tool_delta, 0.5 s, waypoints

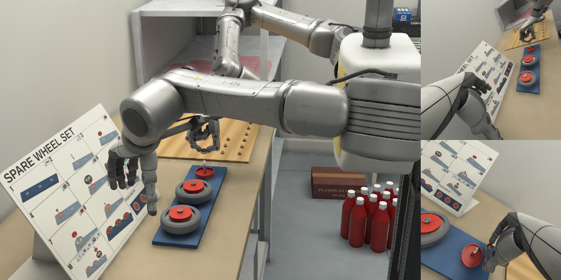R -42 624 1327, -7 99 -11, -97 -5 23, 6, tips 17 34 122, 18 65 123, 7 48 71, -11 45 64. L -149 477 831, 0 100 0, 55 0 -83, 104, tips 9 10 133, 25 -112 135, 6 -113 135, -11 -113 131. Base. Camera 708, -1 41 91, 100 4 0

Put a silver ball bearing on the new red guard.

R525492503500502498494t499504499i501496498m500499501r500499501 L500500500 B500500500
